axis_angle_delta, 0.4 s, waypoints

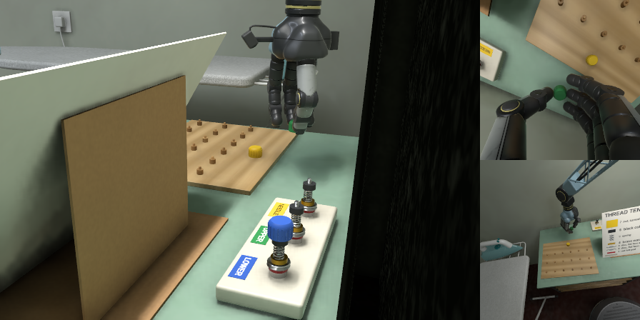R 757 250 868, 0 0 -100, -37 93 0, 23, tips 0 -24 175, 30 20 177, 0 23 178, -30 18 177. Camera 843 -566 1077, -21 92 -34, 97 23 2

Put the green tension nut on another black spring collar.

position: 3.0 -16.6 0.9; rotation: -0.04 0.02 1.00 10.8; gripper: 0.9; thumb: 0.0 0.2 -0.1; index: 0.0 0.0 0.0; middle: 0.0 -0.3 -0.1; ring: 0.0 0.1 0.0
